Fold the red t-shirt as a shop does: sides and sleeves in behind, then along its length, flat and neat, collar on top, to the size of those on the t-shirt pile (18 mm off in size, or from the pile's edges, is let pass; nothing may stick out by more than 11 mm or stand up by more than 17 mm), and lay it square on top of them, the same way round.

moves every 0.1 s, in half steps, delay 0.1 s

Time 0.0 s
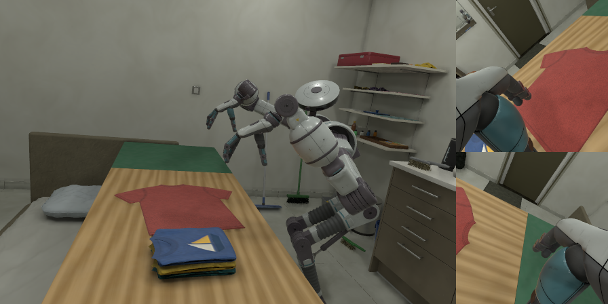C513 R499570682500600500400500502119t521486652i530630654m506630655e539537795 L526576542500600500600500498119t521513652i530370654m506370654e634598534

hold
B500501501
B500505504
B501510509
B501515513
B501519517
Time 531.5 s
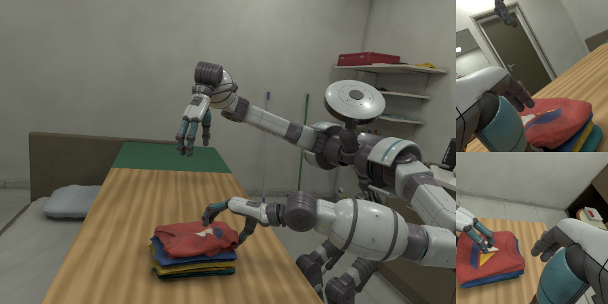C513 R481561507508599510460512409100t522498653i530618654m506618654e512537632 L510615468454586522583550478092t521499654i530389656m506384655e667592432

L502498499t500502500m500499500
Lt500498501
L501496502
L501496502
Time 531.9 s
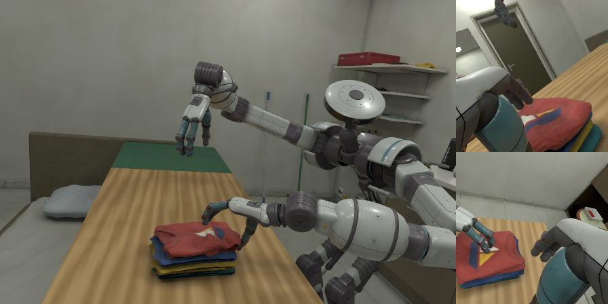C513 R481561507508599510460512409100t522498653i530618654m506618654e512537632 L510615468454586522583551478101t521503653i530382655m506381654e668592432

hold
L502496499
L502494499
L510490501
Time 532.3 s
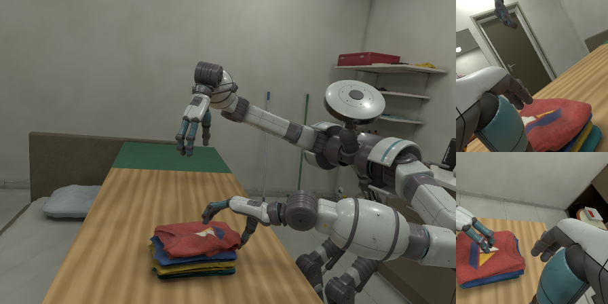C513 R481561507508599510460512409100t522498653i530618654m506618654e512537632 L510614468454586522583551478100t521502654i530382655m506382654e668592432

L520484503
L526478501
L527474499
L526470497499502498500
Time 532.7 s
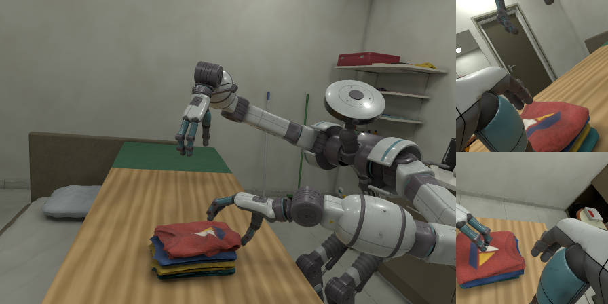C513 R481561507508599510460512409100t522498653i530618654m506618654e512537632 L514611468454586522583551478100t521502654i530382655m506382654e671590431

L527466494498504497500
L525462491496504498500
L521462488498504497500
L511460487496506493500
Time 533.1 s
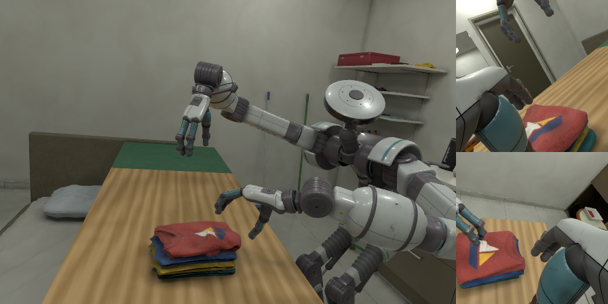C513 R481561507508599510460512409100t522498653i530618654m506618654e512537632 L520604467455587521584549475100t521502654i530382655m506382654e675587431

L503460485493508492500
L496460484492510491500e471476498
L494460481491510489500
L492458477491510489500
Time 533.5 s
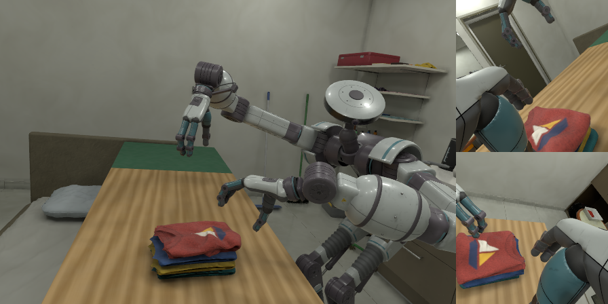C513 R481561507508599510460512409100t522498653i530618654m506618654e512537632 L520596464462590520585543468100t521502654i530382655m506382654e673584430

L489460476490512487500
L488462475490512487500
L488460475490512487500
L487462473489512488500
